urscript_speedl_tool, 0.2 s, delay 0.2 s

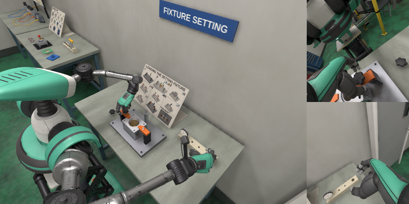R 203 676 411, 10 64 76, 99 -1 -12, 44, tips 15 17 124, 24 76 125, 7 77 125, -10 40 66, -21 39 59. L -183 812 791, -1 100 -1, 74 1 68, 52, tips 16 -12 124, 24 -79 125, 6 -80 125, -10 -41 62, -22 -39 58. Base. Camera 963, 0 68 73, 100 0 0

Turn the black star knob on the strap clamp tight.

speedl(in_tool([0.000, 0.000, 0.000, 0.00, 0.00, 0.00]), a=5) # right
rq_move(137) # right
set_thumb([0.000, 0.000, 0.000]) # right
set_index([0.000, 0.000, 0.000]) # right
set_middle([0.000, 0.000, 0.000]) # right
set_ring([0.000, 0.000, 0.000]) # right
set_little([0.000, 0.000, 0.000]) # right
speedl(in_tool([0.000, 0.000, 0.000, 0.00, 0.00, 0.00]), a=5) # left
rq_move(123) # left
set_thumb([0.000, 0.000, 0.000]) # left
set_index([0.000, 0.000, 0.000]) # left
set_middle([0.000, 0.000, 0.000]) # left
set_ring([0.000, -0.001, 0.006]) # left
set_little([0.000, 0.000, 0.000]) # left
set_base([-0.001, 0.002, 0.00])
